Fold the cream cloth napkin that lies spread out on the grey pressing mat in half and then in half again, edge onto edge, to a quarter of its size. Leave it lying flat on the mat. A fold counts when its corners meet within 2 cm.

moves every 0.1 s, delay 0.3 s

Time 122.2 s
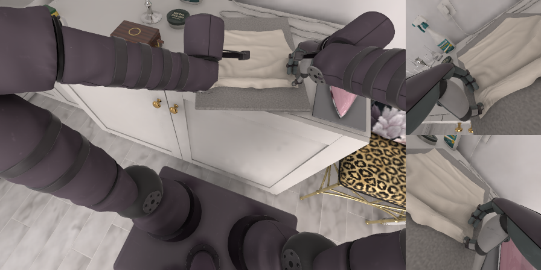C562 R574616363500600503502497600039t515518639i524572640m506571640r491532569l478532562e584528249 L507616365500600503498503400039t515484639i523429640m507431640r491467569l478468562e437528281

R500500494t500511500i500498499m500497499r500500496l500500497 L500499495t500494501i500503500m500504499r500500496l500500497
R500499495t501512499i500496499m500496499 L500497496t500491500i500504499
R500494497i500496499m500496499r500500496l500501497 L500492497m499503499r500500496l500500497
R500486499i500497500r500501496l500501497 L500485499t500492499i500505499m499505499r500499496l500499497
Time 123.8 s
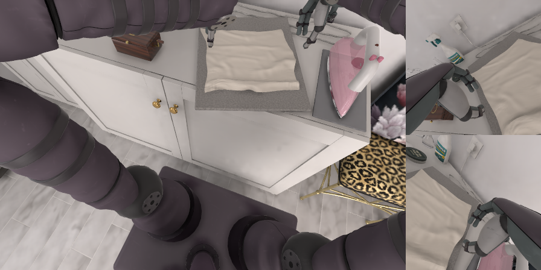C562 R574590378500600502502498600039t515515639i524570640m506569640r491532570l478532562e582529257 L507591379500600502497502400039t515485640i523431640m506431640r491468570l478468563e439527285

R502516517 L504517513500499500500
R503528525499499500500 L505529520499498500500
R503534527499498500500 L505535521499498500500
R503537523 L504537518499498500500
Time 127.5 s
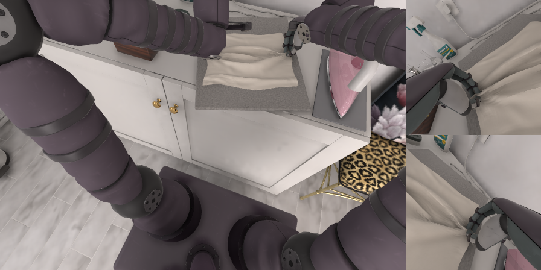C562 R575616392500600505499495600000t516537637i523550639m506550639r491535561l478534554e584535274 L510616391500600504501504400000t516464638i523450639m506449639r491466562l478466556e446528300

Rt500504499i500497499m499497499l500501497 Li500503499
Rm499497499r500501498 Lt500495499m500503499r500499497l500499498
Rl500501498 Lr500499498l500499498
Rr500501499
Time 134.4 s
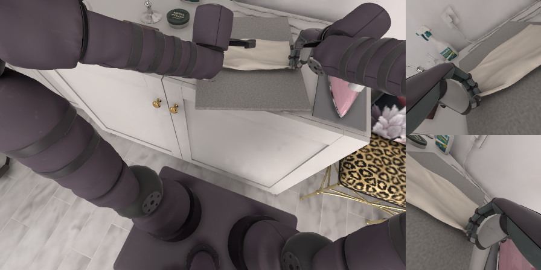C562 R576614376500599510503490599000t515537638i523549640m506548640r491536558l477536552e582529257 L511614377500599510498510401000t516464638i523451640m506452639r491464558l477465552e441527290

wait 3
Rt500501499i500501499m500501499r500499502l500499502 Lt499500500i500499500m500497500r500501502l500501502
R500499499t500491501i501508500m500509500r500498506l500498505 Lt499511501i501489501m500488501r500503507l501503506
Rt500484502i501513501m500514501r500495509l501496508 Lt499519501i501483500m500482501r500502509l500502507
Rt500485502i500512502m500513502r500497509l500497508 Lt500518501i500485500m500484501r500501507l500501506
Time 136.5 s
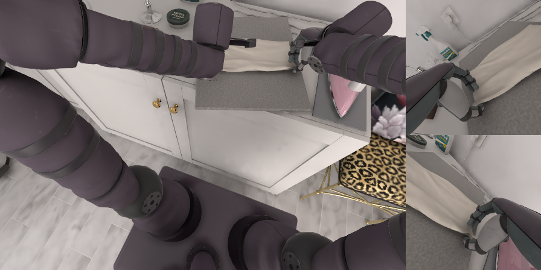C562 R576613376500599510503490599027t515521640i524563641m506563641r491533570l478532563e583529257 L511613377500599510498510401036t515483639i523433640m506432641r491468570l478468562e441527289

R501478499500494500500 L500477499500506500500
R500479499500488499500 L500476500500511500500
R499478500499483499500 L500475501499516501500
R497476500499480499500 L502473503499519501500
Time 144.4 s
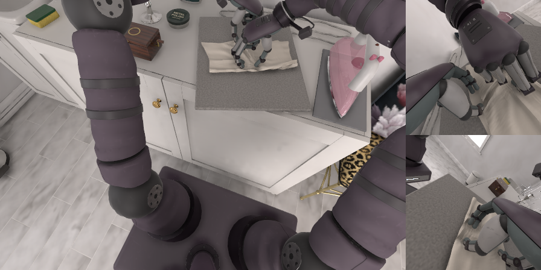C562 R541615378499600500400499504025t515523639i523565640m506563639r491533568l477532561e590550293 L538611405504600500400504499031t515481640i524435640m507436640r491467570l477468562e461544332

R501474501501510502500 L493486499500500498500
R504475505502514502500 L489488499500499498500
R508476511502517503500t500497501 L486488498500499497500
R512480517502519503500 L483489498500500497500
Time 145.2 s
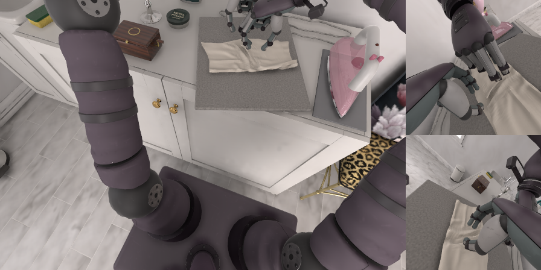C562 R544600384494600503405494532029t515520640i523564640m506564640r491533570l477531562e589545287 L531601404509600500400509499030t515481640i524435640m507436640r491467570l477468562e456542328

R517498526503520503500 L480498496500500497500
R521499528503521503500m499499500 L479500494500501497500i501503500
R525499531502523504500m497500500 L480501491501502496500i502504500
R517502526501521504500 L479503496501501496500i500501500
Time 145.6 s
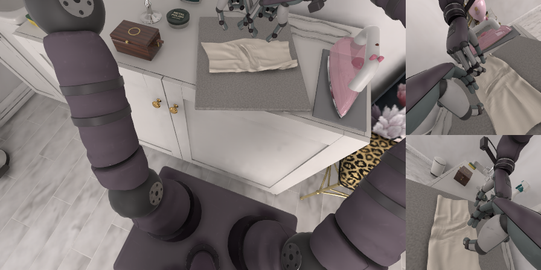C562 R551598395492599510417488555029t515520640i523564640m507565640r491533570l477531562e589545287 L523600404513599499401513497031t515481640i523434640m507436640r491467570l477468562e451541326

R517504525502520503500 L481506496500501497500
R514509520502519503500 L486509497500501497500
R511513515502517503500 L490511497500500497500
R506515509502514502500 L494511498
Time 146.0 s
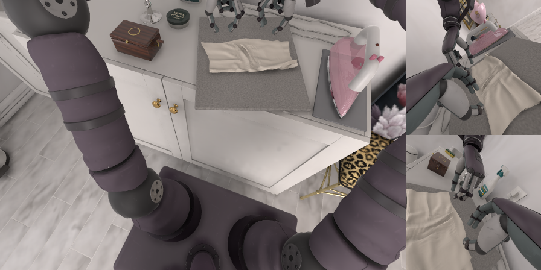C562 R557599404490599513433484572029t515520640i523564640m506565640r491533570l477531562e588546289 L517601402517598500402517499030t515481640i523436640m507436640r491467570l477468562e447539322

R503514504502510501500 L497509498500500498500
R502509500502506501500 L499506499
R501504499
hold
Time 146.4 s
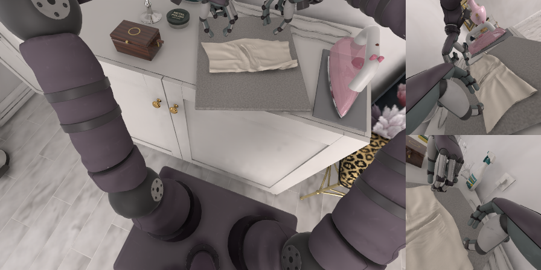C562 R560605409489598517448480583029t515520640i523564640m506565640r491533570l477531562e586545288 L514605402521598500402521499030t515481640i523436640m507436640r491467570l477468562e445540322

hold
R505510496 L495508498
R509519493 L490516498
R509522493 L490520498
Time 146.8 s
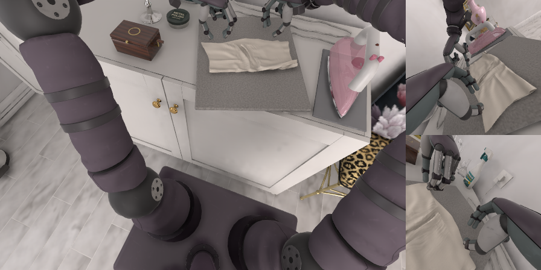C562 R560605409489598518450479584029t515520640i523564640m506565640r491533570l477531562e586544288 L514606402521598500402521499030t515481640i523436640m507436640r491467570l477468562e444540322

R505518496 L495517499
R501513498 L498513498
R501510499 L500509499
R504505499 L500505499
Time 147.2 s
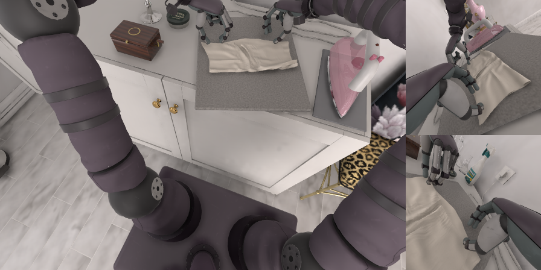C562 R562613407489598518449479584029t515520640i523564640m506565640r491533570l477531562e588545287 L511613401521598500402521499030t515481640i523436640m507436640r491467570l477468562e443541323

R508505498 L501503500
R512505498
R516504497t498497500 L502502500
R518503497t497494501 L502502500
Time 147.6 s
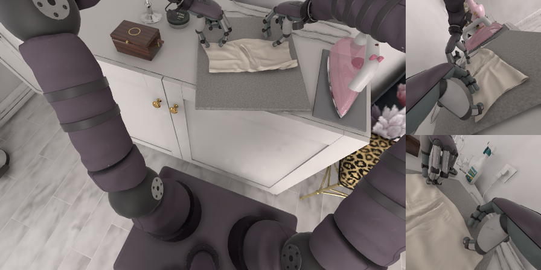C562 R563614407489598518449479584027t517522639i523564640m506564640r491533570l477531562e589546288 L511614402521598500402521499029t515480639i523436640m507436640r491467570l477468562e443541324

R518503496t496492501 L502502500
R517503496t495491501
R514503497t495490501 L501502500
R510503498t495489502 L501502500t498501500
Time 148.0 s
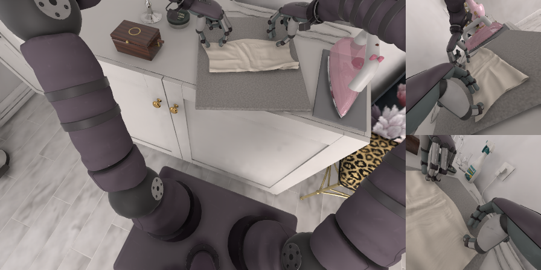C562 R568614407489598518450479584024t518525639i523564640m506564640r491533570l477531562e592546287 L512614402521598500402521499029t516480639i523436640m507436640r491467570l477468562e443541324

Rt495489502 L501502500t498501500
Rt495489502 Lt498501501
Rt495489501
Rt495489501 Lt498502501
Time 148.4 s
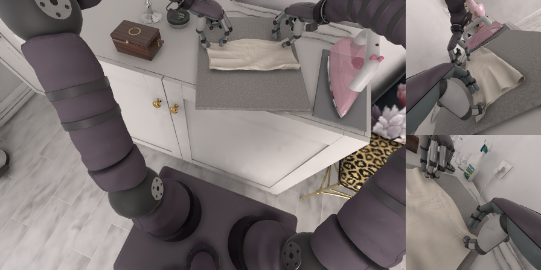C562 R571614406489598518450479584027t516522639i523564640m506564640r491533570l477531562e593547286 L512614402521598500402521499028t516479639i523436640m507436640r491467570l477468562e444541324

Rt495488501
Lt498503501
R504504498t495488501
R503505496
R503505494t495488501 Lt498504500
R502505492
R502505491t497487501 Lt497505500
L500502500
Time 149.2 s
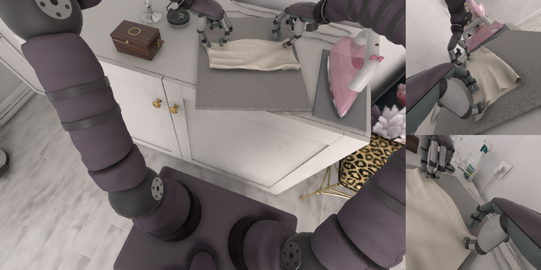C562 R571614406489598518450479584028t514521639i523564640m506564640r491533570l477531562e593546286 L512614402521598500402521499028t515479640i523436640m507436640r491467570l477468562e444541324

R503504495t500486502 Lt497505501
R503505497499501500500t500486502
Rt501486502 Lt498506501
R502505497t501486501
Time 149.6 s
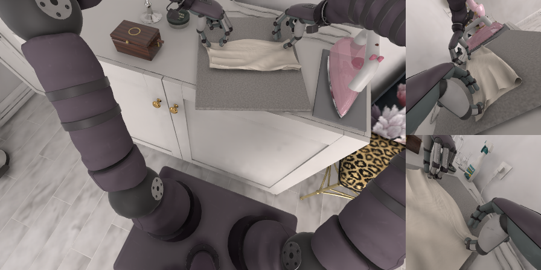C562 R571614404489598519449478584028t512521639i523564640m506564640r491533570l477531562e593545284 L512614402521598500402521499028t515479639i523436640m507436640r491467570l477468562e444541324

hold
Rt501486501
R501502498 L499499499t497507501
R501498498t501487501 L500495499
R500492498t501487501 L500488499
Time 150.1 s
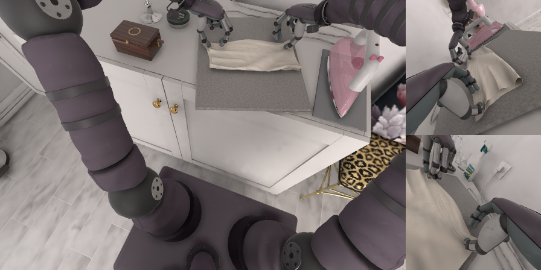C562 R571614404489598518450479584030t514519640i523564640m506565640r491533570l477531562e593545284 L512614402521598500402521499028t515479639i523436640m507436640r491467570l477468562e444541324

R500484498500499500500t501491500 L500481499
R500477498500495499500t500498500 L501478498501500501500t501498499
R498474497500490498500t500509499 L501479498500501502500t502495499
R495476493499486498500t500512499 L505479500500502503500
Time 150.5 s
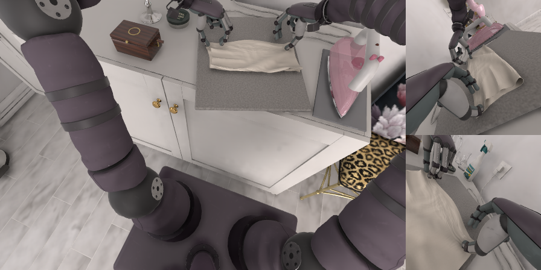C562 R571611404489598517450480584042t515507641i523564640m506564640r491533570l477531562e592545283 L512611402521598500402521499035t513486640i523436640m507436640r491467570l477468562e444541323

R490477489498483497500t500510499 L510478502500502503500
R484481483498481497500 L516481503500502504500t501499500
R480486480498480497500 L521485503500502504500
R478493477497480497500 L524491504500502504500
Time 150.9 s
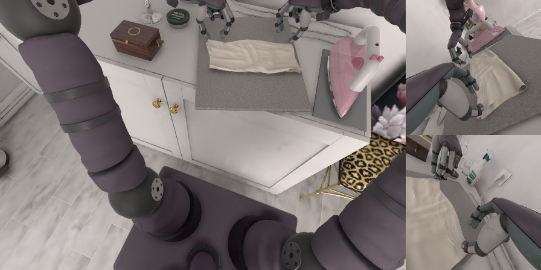C562 R570603402490598515437482576032t515517640i523564640m506564640r491533570l477531562e593546284 L514603403518598500402518500030t514481639i523436640m507436640r491467570l477468562e445540322

R478497477497480496500 L526495504501502504500
R477500476498480496500 L526499505501502504500
R476500476498480497500 L526500505501502504500
R476501476498481497500 L526502504500502504500
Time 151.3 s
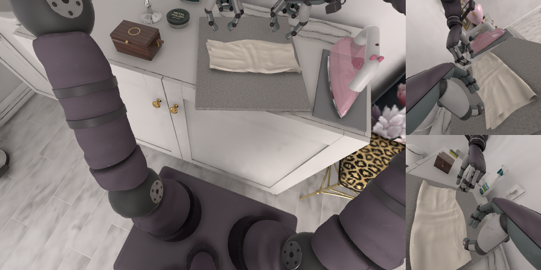C562 R563599395491599510421486560030t515519640i523564640m506564640r491533570l477531562e593546285 L520599404513599499401513503030t515481640i523436640m507436640r491467570l477468562e451541326

R476501476497481497500 L526504504500502504500
R475503478497480496500 L525507503501502503500
R474504480497480497500 L524509502501502503500
R475507484498482497500 L521511501501502503500
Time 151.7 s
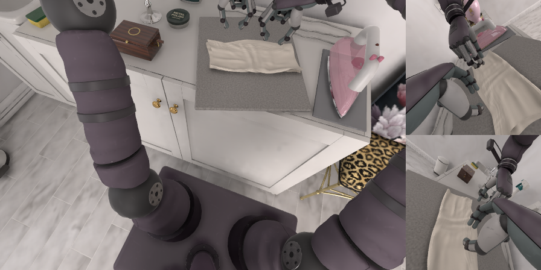C562 R555600386493600506408491539030t515519640i523564640m506564640r491533570l477531562e592546285 L530600406508600499400508505030t515481640i523436640m507436640r491467570l477468562e458544331

R477508488498484497500 L519511501500502503500
R481510493498487497500 L515510500500502503500
R485509496499489498500 L511509499
R491506498 L506505499501501501500
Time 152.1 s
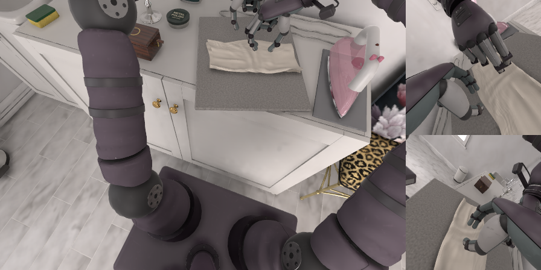C562 R546602379497600502401496516030t515519640i523564640m506564640r491533570l477531562e590547288 L538604407504600500400504508030t515481640i523436640m507436640r491467570l477468562e464547335

R496502499500497500500
hold
hold
hold
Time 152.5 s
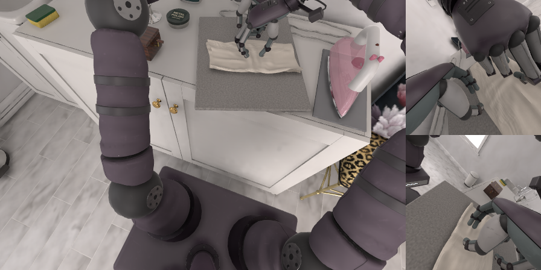C562 R541605378499600500400499504030t515519640i523564640m506564640r491533570l477531562e589549291 L541607407502600500400502510030t515481640i523436640m507436640r491467570l477468562e466548336

R499514497500502500500 L503511497500498500500
R499527495500504500500 L506521496500497500500
R499529495 L505524497
R500521497 L503518498
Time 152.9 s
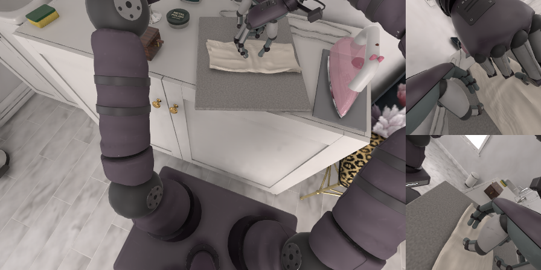C562 R541606378499600500400499505030t515519640i523564640m506564640r491533570l477531562e589549292 L542608407502600500400502509030t515481640i523436640m507436640r491467570l477468562e466548336

R500513498e506505502 L500512499
R500509498 L500508499
R500505499 L500505499
hold
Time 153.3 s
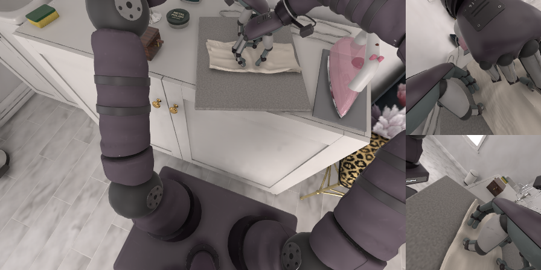C562 R540614377499600500400499508030t515519640i523564640m506564640r491533570l477531562e591549291 L543615407501600500400502507030t515481640i523436640m507436640r491467570l477468562e466549336

hold
Lt500496500i500504500m500504500
R500504499
Li500504500m500504500
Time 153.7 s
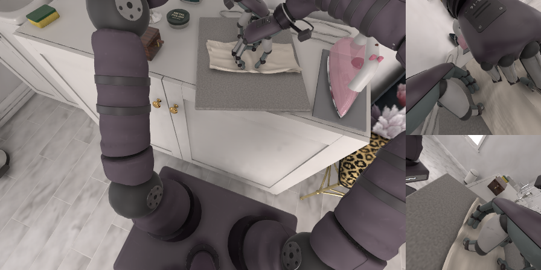C562 R541616378499600500400499508030t515519639i523564640m506564640r491533570l477531562e591550292 L543615407501600500400501507030t515481639i523436640m507436640r491467570l477468562e466549337

Rt500501501 Li500505500m500504500
R500504499500500502500 L500504499499500499500t500495500m500504500
L499504499499500498500t500499500i500501500m499500500
R501504499500500503500 Lt501491499i499503499m499503499r500500498l500500499
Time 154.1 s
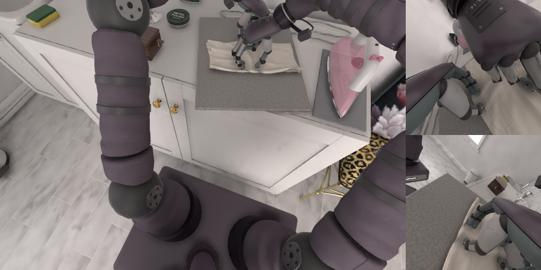C562 R541615378499600501400499508030t515519639i523564640m506564640r491533570l477531562e591550292 L543615407501600500400501507024t515481639i524441641m507442640r491467570l477468562e466549337

L500504499500500498500t501483496i499507497m499506497r500500496l500499497
Lt502478495i499510496m500510496
R500505499 Lt502481495r500500496l500499497
Lt501488498i499506499m500505499r500499496l500499497
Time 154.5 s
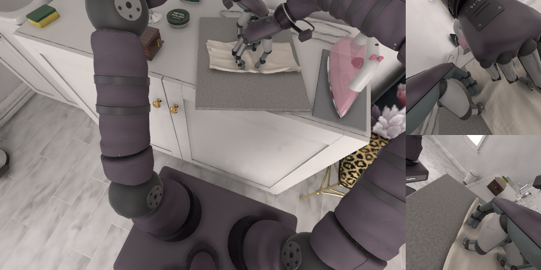C562 R541615378498600501400497508030t515519640i523564640m506564640r491533570l477531562e592550291 L543615407502600500400502507016t515476639i523445639m506445639r491467569l477468561e466549337

Lt501494499m500504500l500499497
Lt500497500i499503500m500502500r500499497l500499497
Lt500499501i500502501m500501501r500499497l500499497
Lr500499497
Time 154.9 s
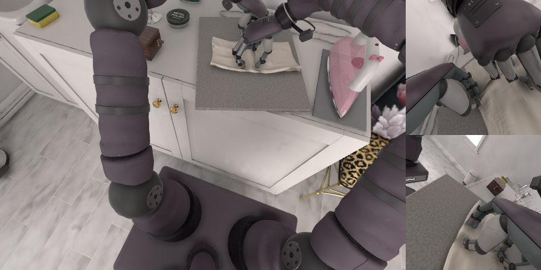C562 R541615378497600501400497508030t515520640i523564640m506564640r491533570l477531562e592550291 L543616407503600500400503507000t516463636i523450638m506452637r491467563l477466557e465549337

Lt500498500i500502500m500502500r500499497l500499497
Rt499500500 Lt500497500i500503500m500503500r500499497
Lr500499498
Lr500498499
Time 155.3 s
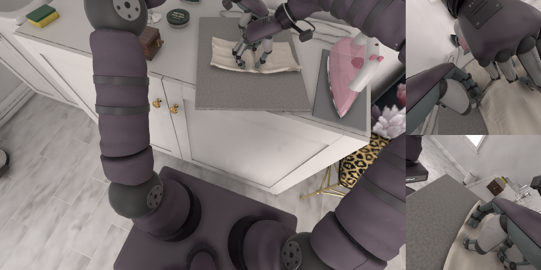C562 R541615378497600501400497508029t515520640i523564640m506564640r491533570l477531562e592550291 L543616407504600500400504507000t516463637i523451639m506452638r491465560l477465554e465549337

Lt500495499i499504499m500503499
hold
Lm500503499
L499504499
Lm500503499
Li499504499
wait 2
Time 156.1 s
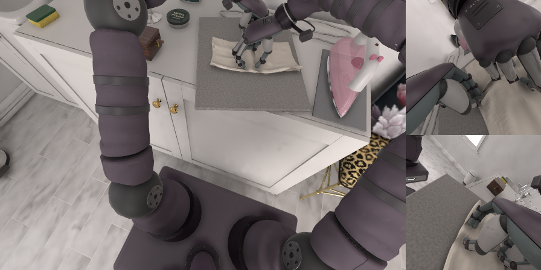C562 R541615378497600501400497508029t515520639i523564640m506564640r491533570l477531562e592550291 L543615407504600500400504507000t516464638i524453640m506455639r491463558l477465552e465549337

Lt500494498i500504498
hold
hold
Li499504499m499503499
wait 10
Rt500499500
hold
hold
hold
hold
Rt499500501
hold
hold
hold
hold
hold
hold
hold
hold
Rt499499501
hold
hold
hold
hold
hold
hold
hold
Rt499499500
hold
hold
L499501499t500496499i499501499m500500499r500501501
R500504499 L499497499t499507501i501491501m501489501r500503505l500502504
L499493499t499520502i501481501m501480501r500504510l500501507
R500503499 L499488499t499524502i501477501m500479501r500502508l500503509
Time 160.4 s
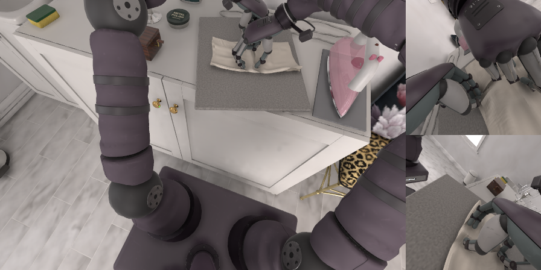C562 R541615378497600501400497508030t515519640i523564640m506564640r491533570l477531562e592550291 L543615407504600500400504507000t516464638i524453640m506455639r491463558l477465552e465549337

L500484497500500501500t500518500m500483500r500501507l500502507
L500483495500500502500t500508500i499492500r500501504
L501485492
R500504499 L500488490
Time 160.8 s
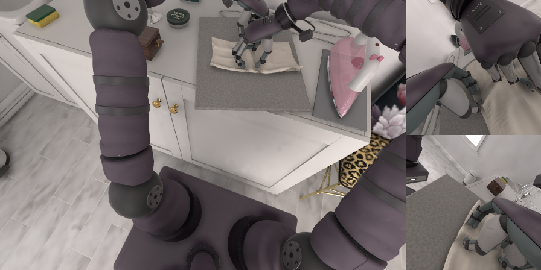C562 R541615377497600501400497508030t515519640i523564640m506564640r491533570l477531562e592550291 L543613407504600500400504507036t515484640i524432641m506434640r491467567l477468560e465548336

L499492489500500501500
L499494489m500500501
L500497492
R500505499 L500498495
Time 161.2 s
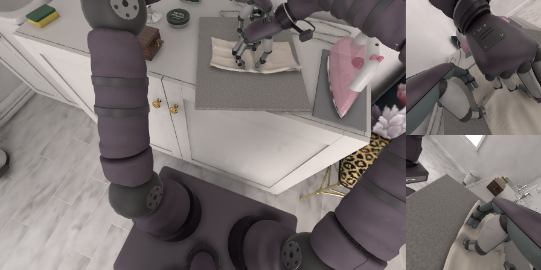C562 R541615377497600501400497508030t515519640i523564640m506564640r491533570l477531562e592550291 L543608404502600500400502507046t515489640i523428641m506428640r491468570l477468563e465546334

L500499497
hold
Rt499500500
hold
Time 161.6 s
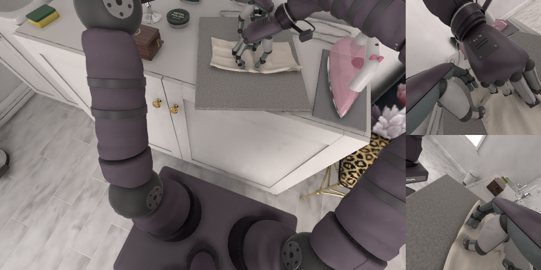C562 R540615377497600501400497508030t515519640i523564640m506564640r491533570l477531562e592550291 L543607402501600500400501507046t515489640i523428641m506428641r491468570l477468563e464545332

hold
hold
R500504500
Rt500500501
hold
R500504499
Rt499500501
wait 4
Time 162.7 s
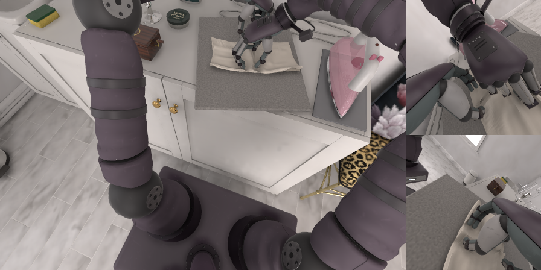C562 R541615377497600501400497508029t515520640i523564640m506564640r491533570l477531562e592550291 L543607401501600500400501507046t515489640i523428641m506428641r491468570l477468563e464545332

hold
Rt499500500
hold
hold
hold
hold
Rt499499500
hold
hold
hold
hold
hold
hold
Rt498499500
hold
hold
hold
hold
hold
hold
hold
Rt499500501
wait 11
Rt500499500
hold
hold
hold
hold
hold
hold
hold
R501503499t500499501
hold
hold
R500503499
hold
hold
hold
R500499499499500499500t499494500i500505500m500504500
R500496499499500498500t499493500
R500495499t500492500
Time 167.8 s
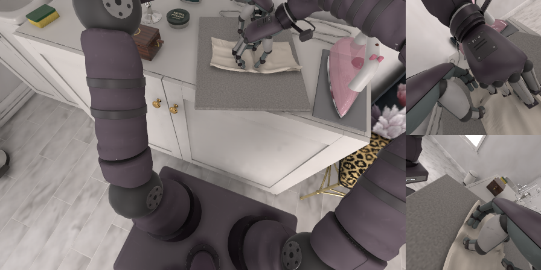C562 R541615377497600501400497508029t515520640i523564640m506564640r491533570l477531562e592550291 L543607401501600500400501507046t515489640i523428641m506428641r491468570l477468563e464545332

R499495498t500498500
Rt501501500
Rt500503500
R500499499
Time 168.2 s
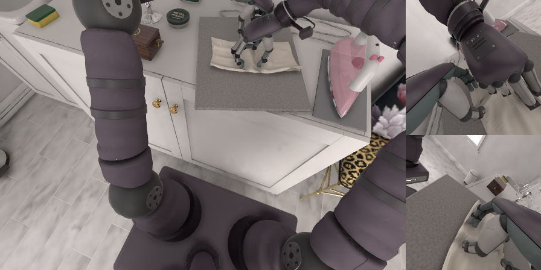C562 R541614377499600500400499508040t515513640i523569640m506568640r491533570l477531562e591550291 L543607401501600500400501507046t515489640i523428641m506428641r491468570l477468563e464544332

Rt500501500
hold
R500500499t500506500i500495500m500494500
R500504499t500512500i500489500m500488500
R500508499i500489500m500489500
R500508499t500503499i500499499m500499499
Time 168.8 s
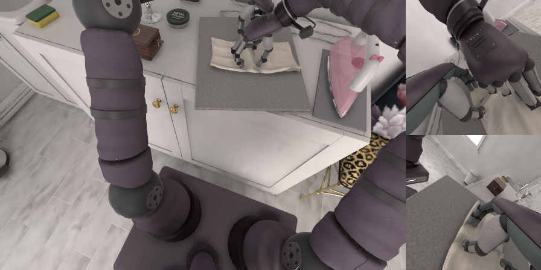C562 R541614377499600500400499508036t515516640i523568640m506567640r491533570l477531562e591550291 L543607401501600500400501507046t515489640i523428641m506428641r491468570l477468563e464544332

Rt501509498i500496499m500496498r500500497l500501498
Rt501517496i499493498m500492497r500500496l500501497
R500503499500500501500t502520494i499490497m500489496
Rt502516495i499493497r500501496l500501497
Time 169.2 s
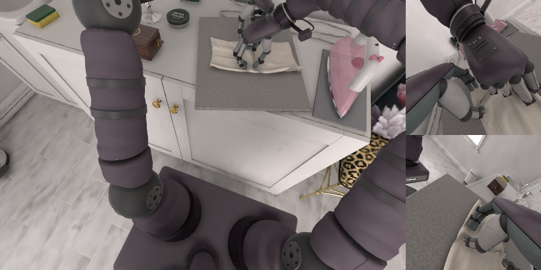C562 R541616377499600500400499508015t515527639i523558640m506557639r491533569l477532561e591550291 L543607401501600500400501507046t515489640i523428641m506428641r491468570l477468563e464544332

R500501499500500502500t501506498i500496499m500496499l500501497
Rt500501501i500498501m500499501r500501497l500501497
R500501499500500502500t500499501i500499501m500500501r500501497l500501497
Rt500498501i500500501m500500501r500501497l500501497
